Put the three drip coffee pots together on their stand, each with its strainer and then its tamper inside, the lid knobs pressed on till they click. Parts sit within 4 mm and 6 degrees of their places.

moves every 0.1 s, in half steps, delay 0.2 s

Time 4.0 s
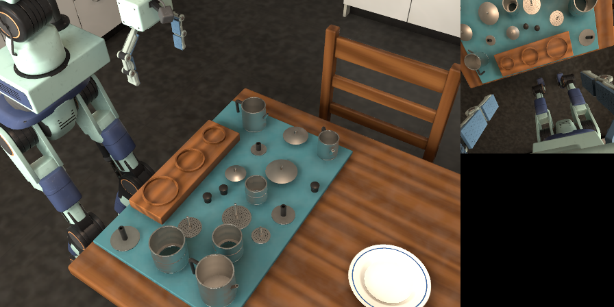C547 R447672484499600500439500420138e374576525

R500498500
hold
hold
hold
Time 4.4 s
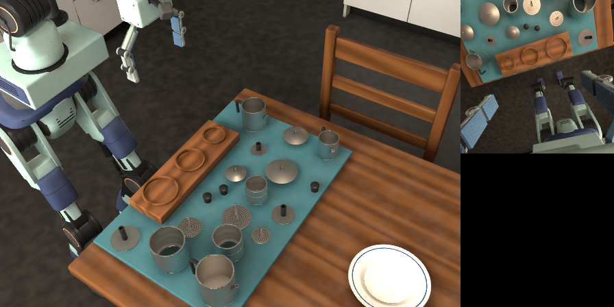C547 R447671484499600500440500420138e375573525

B502501500
B512506502
B525514505
B537521508
B542524509
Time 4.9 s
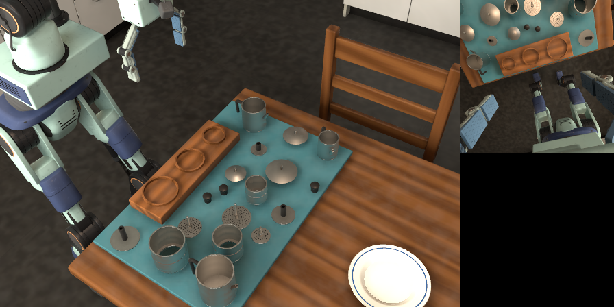C547 R448670484500600500440500420138e377573525

B541523508
B534519507
B522512505
hold
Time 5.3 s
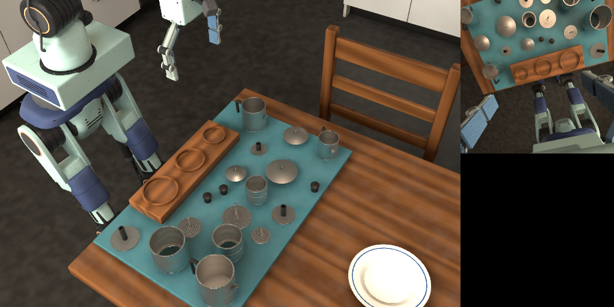C547 R470671484499600500442500419138e396573523

hold
hold
hold
hold
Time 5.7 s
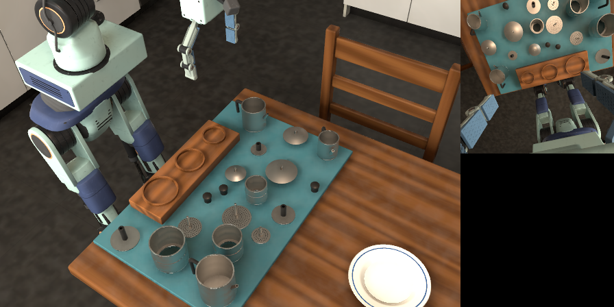C547 R477671484499600500442499418138e403573522

hold
R499504484500498500472
R499510462500496500500
R498528438500492500500
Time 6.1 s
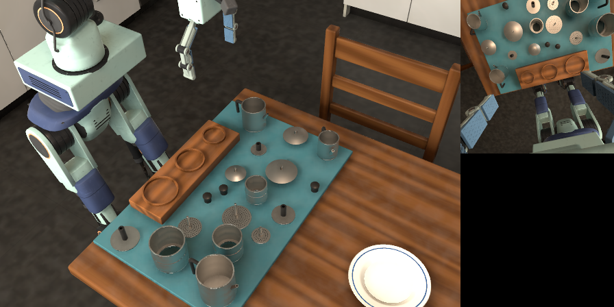C547 R476671484499600500442500418138e403573522

R498544421500484500500
R497554411500478500500
R495556409499476499500
R497558411499474499500
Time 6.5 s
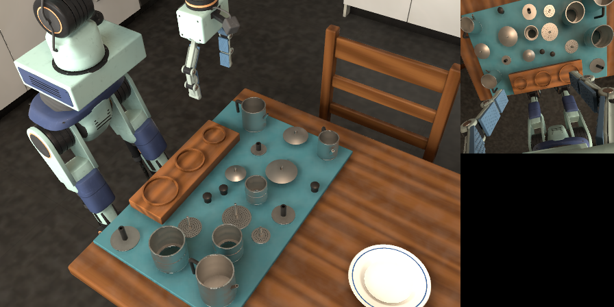C547 R476677471499600500449500414110e409574517

R497560411499474499500
R497560411499472499500
R497560411497472500500
R497560411497472500500
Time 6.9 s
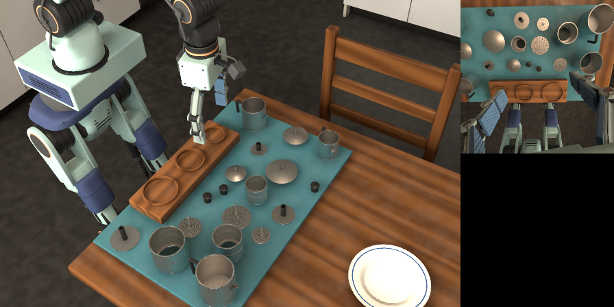C547 R475689452499600501466500406110e418580505

R497562414499472499500
R497564411499472499500
R497562414499472499500
R498562415499474499500
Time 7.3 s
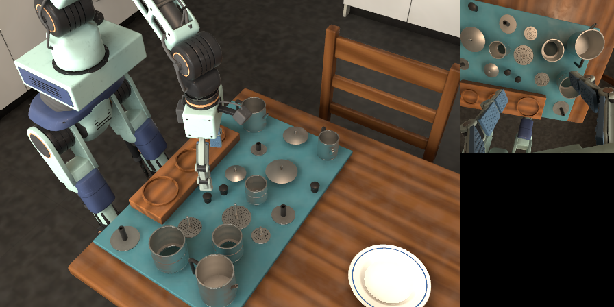C547 R475703432499600501488501401110e425590490

R498562415496476499500
R495564415496476499500
R497564417499478499500
R497558425499482499500
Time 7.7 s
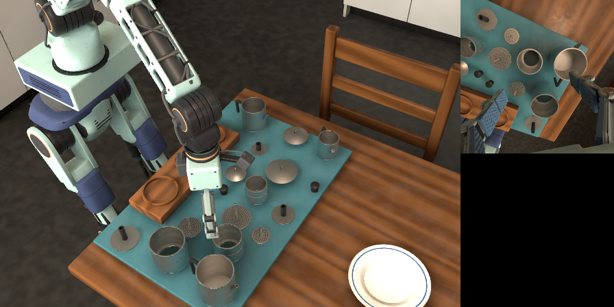C547 R474717413499600500508501400110e429603474

R499550439499486499500
R499536459499490499500
R500524475
R500512489497498500500
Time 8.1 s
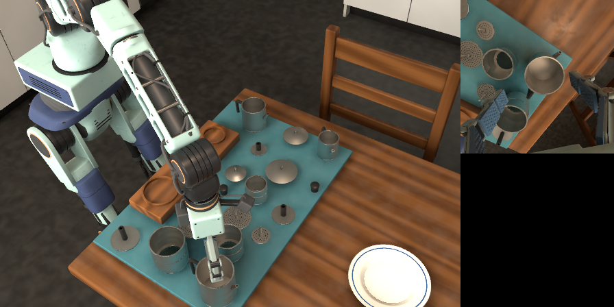C547 R473730397499600501523501403110e430620461

hold
hold
hold
R503514503499500499490
